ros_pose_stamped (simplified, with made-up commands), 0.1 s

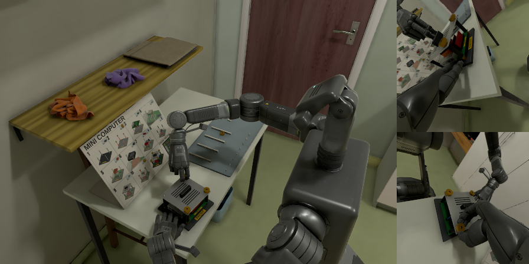R 488 -32 99, 0 0 -100, -58 82 0, 13, tips 9 31 123, 24 59 125, 6 60 125, -10 41 57, -21 42 51. L 426 194 -10, 20 0 -98, -35 93 -7, 30, tips 55 -104 74, 27 -143 97, 4 -153 102, -18 -145 97, -40 -123 85. Base. Camera 43 653 990, 37 -67 -64, -87 -49 0
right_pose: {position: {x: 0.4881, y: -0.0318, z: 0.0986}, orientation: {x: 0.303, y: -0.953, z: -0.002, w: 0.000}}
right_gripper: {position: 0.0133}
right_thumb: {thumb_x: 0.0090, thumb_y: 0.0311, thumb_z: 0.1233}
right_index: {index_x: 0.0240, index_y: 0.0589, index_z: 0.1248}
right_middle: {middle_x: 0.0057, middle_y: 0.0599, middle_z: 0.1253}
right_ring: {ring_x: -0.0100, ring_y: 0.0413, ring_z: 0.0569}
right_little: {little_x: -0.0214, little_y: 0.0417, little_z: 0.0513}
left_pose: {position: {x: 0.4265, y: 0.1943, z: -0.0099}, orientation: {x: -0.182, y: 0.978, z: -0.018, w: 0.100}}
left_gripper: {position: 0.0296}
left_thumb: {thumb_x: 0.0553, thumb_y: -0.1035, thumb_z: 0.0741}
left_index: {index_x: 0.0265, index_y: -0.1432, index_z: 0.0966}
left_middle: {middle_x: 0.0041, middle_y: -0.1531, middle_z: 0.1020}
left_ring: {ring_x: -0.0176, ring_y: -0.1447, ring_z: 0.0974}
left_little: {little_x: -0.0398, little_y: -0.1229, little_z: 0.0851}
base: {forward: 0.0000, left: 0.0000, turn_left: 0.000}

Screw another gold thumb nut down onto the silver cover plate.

right_pose: {position: {x: 0.4886, y: -0.0319, z: 0.0979}, orientation: {x: 0.159, y: -0.987, z: 0.001, w: 0.000}}
right_gripper: {position: 0.0004}
right_thumb: {thumb_x: 0.0229, thumb_y: 0.0550, thumb_z: 0.1143}
right_index: {index_x: 0.0216, index_y: 0.0488, index_z: 0.1211}
right_middle: {middle_x: 0.0055, middle_y: 0.0477, middle_z: 0.1197}
right_ring: {ring_x: -0.0101, ring_y: 0.0413, ring_z: 0.0569}
right_little: {little_x: -0.0211, little_y: 0.0413, little_z: 0.0516}
left_pose: {position: {x: 0.4225, y: 0.1996, z: -0.0229}, orientation: {x: -0.177, y: 0.980, z: 0.020, w: 0.088}}
left_gripper: {position: 0.0149}
left_index: {index_x: 0.0275, index_y: -0.1348, index_z: 0.1051}
left_middle: {middle_x: 0.0077, middle_y: -0.1390, middle_z: 0.1151}
left_ring: {ring_x: -0.0175, ring_y: -0.1447, ring_z: 0.0974}
left_little: {little_x: -0.0400, little_y: -0.1223, little_z: 0.0848}
base: {forward: 0.0001, left: 0.0001, turn_left: 0.000}
